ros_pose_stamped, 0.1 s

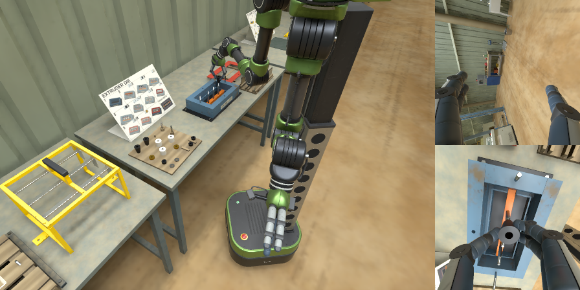R 253 -614 1008, 0 0 -100, -93 36 0, 19, tips 0 -18 145, 12 18 146, -12 18 146. L 260 663 1247, 36 87 -34, -13 -31 -94, 126, tips 0 75 145, 12 -74 147, -12 -74 147. Base. Camera 417 932 1846, -8 -73 -68, -100 10 1
right_pose: {position: {x: 0.2531, y: -0.6139, z: 1.0077}, orientation: {x: 0.564, y: -0.826, z: -0.001, w: 0.002}}
right_gripper: {position: 0.0189}
right_thumb: {thumb_x: 0.0000, thumb_y: -0.0182, thumb_z: 0.1446}
right_index: {index_x: 0.0115, index_y: 0.0178, index_z: 0.1464}
right_middle: {middle_x: -0.0115, middle_y: 0.0179, middle_z: 0.1462}
left_pose: {position: {x: 0.2603, y: 0.6626, z: 1.2467}, orientation: {x: -0.803, y: 0.158, z: -0.111, w: 0.564}}
left_gripper: {position: 0.1261}
left_thumb: {thumb_x: 0.0000, thumb_y: 0.0752, thumb_z: 0.1454}
left_index: {index_x: 0.0115, index_y: -0.0741, index_z: 0.1465}
left_middle: {middle_x: -0.0115, middle_y: -0.0741, middle_z: 0.1465}
base: {forward: 0.0000, left: 0.0000, turn_left: 0.000}

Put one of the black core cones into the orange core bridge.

right_pose: {position: {x: 0.2539, y: -0.6136, z: 0.9840}, orientation: {x: 0.564, y: -0.826, z: -0.001, w: 0.008}}
right_gripper: {position: 0.0040}
right_thumb: {thumb_x: 0.0000, thumb_y: -0.0075, thumb_z: 0.1407}
right_index: {index_x: 0.0115, index_y: 0.0082, index_z: 0.1434}
right_middle: {middle_x: -0.0115, middle_y: 0.0092, middle_z: 0.1431}
base: {forward: -0.0002, left: 0.0000, turn_left: 0.000}
